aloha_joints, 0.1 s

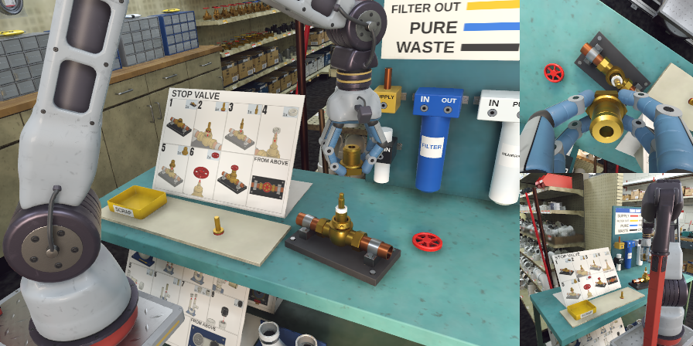R joints 42 18 101 0 60 -163, 694 -345 194, 1 0 -100, -51 86 0, 27, tips 19 -21 145, 18 22 145, -18 22 145, -18 -22 145. Torso joints 322. Camera 20 -535 514, 78 46 -43, 47 -88 -7
[0.733, 0.313, 1.769, 0.004, 1.055, -2.844, 0.21, 0.019, -0.021, 0.145, 0.018, 0.022, 0.145, -0.018, 0.022, 0.145, -0.018, -0.022, 0.145, 0.322]

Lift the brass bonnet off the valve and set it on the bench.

[0.709, 0.421, 1.684, 0.005, 1.033, -2.821, 0.09, 0.018, 0.010, 0.130, 0.020, -0.023, 0.118, -0.016, -0.022, 0.119, -0.016, 0.022, 0.118, 0.322]
